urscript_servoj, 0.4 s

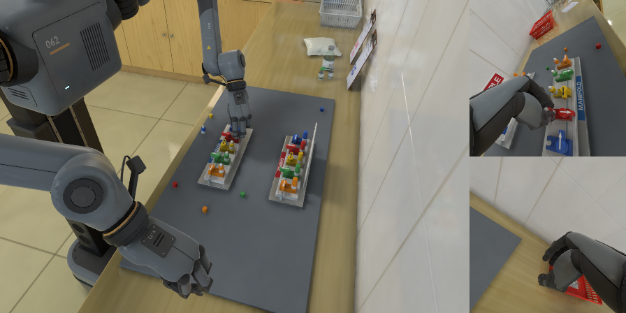R joints 99 94 -112 114 72 -38 49, 610 -351 251, 1 1 -100, 100 3 1, 28, tips 17 24 123, 25 68 125, 6 69 124, -13 40 67. L joints 79 90 -120 128 45 -10 31, 455 220 74, -1 0 -100, -63 77 0, 5, tips 17 -37 123, 25 -58 124, 6 -58 124, -13 -42 57. Torso joints 701. Base. Camera 786 -546 755, -29 66 -69, 92 40 0
servoj([1.7265, 1.6418, -1.9530, 1.9827, 1.2500, -0.6549, 0.8634]) # right
rq_move(182) # right
set_thumb([0.017, 0.024, 0.123]) # right
set_index([0.025, 0.068, 0.125]) # right
set_middle([0.006, 0.069, 0.124]) # right
set_ring([-0.013, 0.040, 0.067]) # right
servoj([1.3758, 1.5624, -2.1014, 2.2287, 0.7810, -0.1821, 0.5352]) # left
rq_move(241) # left
set_thumb([0.017, -0.037, 0.123]) # left
set_index([0.025, -0.058, 0.124]) # left
set_middle([0.006, -0.058, 0.124]) # left
set_ring([-0.013, -0.042, 0.057]) # left
set_torso([0.701])
set_base([0.000, 0.000, 0.0000])

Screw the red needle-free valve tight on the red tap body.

servoj([1.7258, 1.6402, -1.9533, 1.9770, 1.2574, -0.6520, 0.8563]) # right
rq_move(181) # right
set_ring([-0.013, 0.040, 0.066]) # right
servoj([1.7023, 1.4473, -2.3772, 2.2026, 1.3629, -0.0846, -0.0152]) # left
rq_move(255) # left
set_thumb([0.021, -0.062, 0.112]) # left
set_index([0.024, -0.046, 0.119]) # left
set_middle([0.006, -0.048, 0.119]) # left
set_base([0.000, 0.000, 0.0003])
